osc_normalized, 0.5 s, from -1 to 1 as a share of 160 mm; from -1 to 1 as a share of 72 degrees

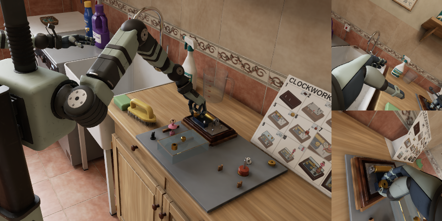R 552 -357 69, 0 0 -100, 16 -99 0, 18, tips 12 25 104, 20 55 105, 5 55 105, -8 36 47. L 535 202 270, 19 -97 -15, -98 -19 1, 81, tips 13 10 103, 18 -89 104, 3 -89 105, -11 -90 102. Base. Camera -514 -808 761, 75 42 -51, 50 -86 3

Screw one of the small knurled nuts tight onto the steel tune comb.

[0.015, 0.003, -0.003, -0.003, 0.003, -0.624, 0.93, 0.007, -0.002, 0.005, 0.000, 0.000, 0.000, 0.000, 0.000, 0.000, 0.000, 0.000, 0.000, 0.000, 0.000, 0.000, 0.000, 0.000, 0.000, -1.00, 0.000, 0.000, 0.000, 0.000, 0.000, 0.000, 0.000, 0.000, 0.000, 0.000, 0.000, 0.000, 0.000, 0.000, 0.000]
